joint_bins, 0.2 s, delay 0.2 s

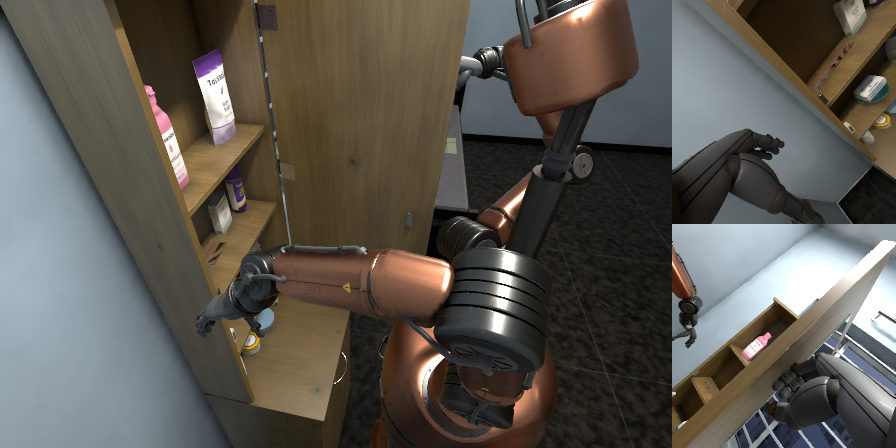R joints -33 -62 -11 101 -11 68 -18, 152 -328 825, 58 32 -75, 70 27 66, 12, tips 13 27 104, 18 51 105, 4 52 106, -10 53 102. L joints -10 5 1 115 -45 33 37, 467 170 551, 0 0 -100, -100 0 0, 81, tips 13 10 103, 18 -89 104, 3 -89 105, -11 -90 102. Torso joints 252. Camera 182 516 1120, 19 -75 -63, -98 -22 -3

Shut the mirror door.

130 141 141 139 134 115 136 43 128 128 128 128 128 128 128 128 128 128 128 128 128 128 128 128 128 128 128 255 128 128 128 128 128 128 128 128 128 128 128 128 128
